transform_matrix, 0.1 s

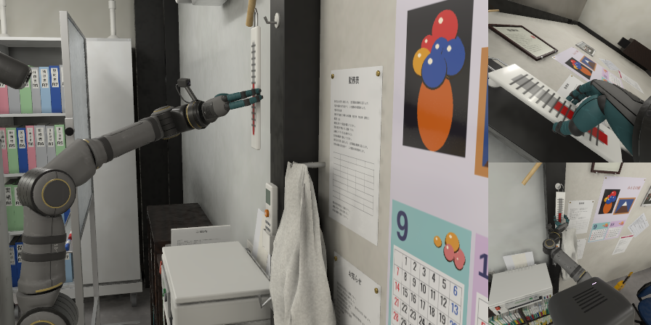R 493 67 650, 96 0 28, 0 -100 0, 46, tips 13 10 105, 17 69 105, 3 69 105. Camera 219 -1011 662, 23 96 -14, 97 -23 -1
matrix: -0.277 -0.002 0.961 0.493 0.004 -1.000 -0.001 0.067 0.961 0.003 0.277 0.650; gripper: 0.046; thumb: 0.013 0.010 0.105; index: 0.017 0.069 0.105; middle: 0.003 0.069 0.105

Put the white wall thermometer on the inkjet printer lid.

matrix: -0.275 -0.003 0.961 0.476 0.002 -1.000 -0.003 0.067 0.961 0.001 0.275 0.651; gripper: 0.031; thumb: 0.015 0.044 0.095; index: 0.017 0.045 0.100; middle: 0.003 0.056 0.102
